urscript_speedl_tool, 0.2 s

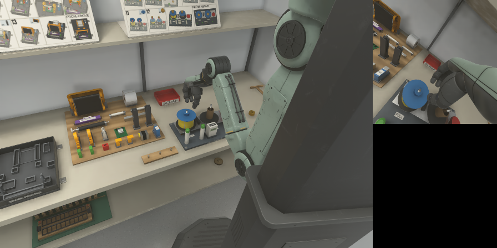R 60 603 822, 0 100 0, -43 0 90, 30, tips 20 32 148, 31 81 149, 8 81 149, -13 48 79. Base. Camera 747, 4 67 75, 100 -6 0

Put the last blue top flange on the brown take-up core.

speedl(in_tool([-0.208, 0.106, 0.028, -0.01, 0.01, 0.13]), a=5)
rq_move(200)
set_thumb([0.000, -0.001, 0.004])
set_index([0.004, -0.001, 0.004])
set_middle([0.000, -0.006, 0.004])
set_ring([0.000, 0.000, 0.003])
set_base([0.000, 0.000, 0.00])
